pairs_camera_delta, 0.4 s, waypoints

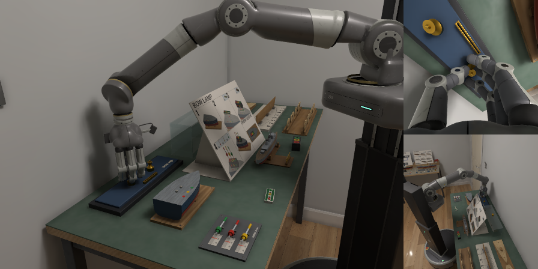R -231 131 1030, 5 96 29, 41 24 -88, 6, tips 0 -14 175, 30 0 174, 0 16 179, -30 -1 174. Base. Camera 1334, -2 -94 -35

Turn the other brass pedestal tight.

position x=+0 y=+1 z=-2 rotation rx=+1.3 ry=+44.6 rz=+16.7 grip=-6 thumb thumb_x=+0 thumb_y=+19 thumb_z=-9 index index_x=+0 index_y=+0 index_z=-1 middle middle_x=+0 middle_y=-17 middle_z=-6 ring ring_x=+0 ring_y=+0 ring_z=+0 | base forward=+0 left=+0 turn_left=+0.0
